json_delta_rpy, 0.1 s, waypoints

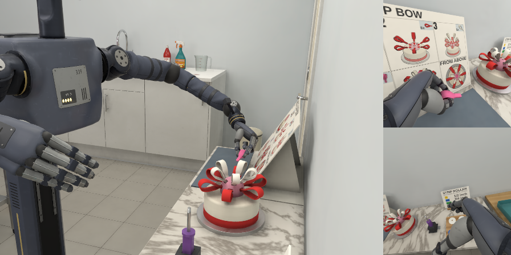R 479 -342 321, 7 76 -64, 100 -9 0, 96, tips 15 -12 123, 21 106 124, 4 106 125, -13 107 122, -28 104 102. L 506 424 86, 3 -69 -73, -100 0 -4, 0, tips 15 -36 124, 16 -59 125, 6 -43 70, -10 -41 62, -21 -40 56. Base. Camera 928 -715 545, -47 84 -29, 87 49 2

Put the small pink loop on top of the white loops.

{"right": {"position": {"x": 0.4, "y": 0.1, "z": 0.3}, "rotation": {"roll": -0.2, "pitch": 0.8, "yaw": -0.2}, "thumb": {"thumb_x": -0.1, "thumb_y": 0.1, "thumb_z": 0.0}, "index": {"index_x": 0.0, "index_y": -0.1, "index_z": 0.0}, "middle": {"middle_x": 0.0, "middle_y": -0.1, "middle_z": 0.0}, "ring": {"ring_x": 0.0, "ring_y": -0.1, "ring_z": 0.0}}, "left": {"position": {"x": 20.8, "y": -22.5, "z": 31.7}, "rotation": {"roll": 4.2, "pitch": -4.4, "yaw": -12.5}, "thumb": {"thumb_x": 0.4, "thumb_y": -3.2, "thumb_z": -0.9}, "index": {"index_x": -0.2, "index_y": 2.0, "index_z": 0.2}, "middle": {"middle_x": -0.1, "middle_y": 0.2, "middle_z": -0.3}, "ring": {"ring_x": -0.1, "ring_y": -0.2, "ring_z": -0.1}, "little": {"little_x": 0.3, "little_y": 0.0, "little_z": -0.2}}, "base": {"forward": 0.0, "left": 0.1, "turn_left": 0.0}}
